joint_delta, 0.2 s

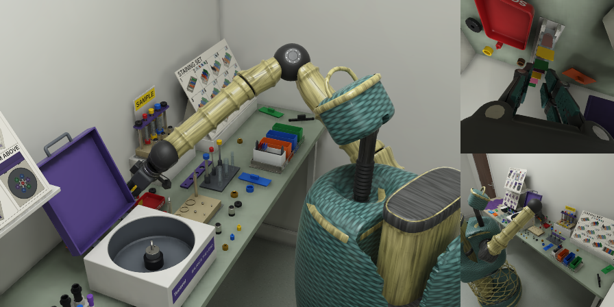R joints 129 0 60 100 -96 -44 80, 729 295 904, 56 29 -77, -46 89 0, 25. Torso joints 432. Base. Camera -598 977 1922, 66 -55 -52, -65 -76 -2

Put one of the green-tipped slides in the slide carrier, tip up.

R511504507498518496486496 B500500500
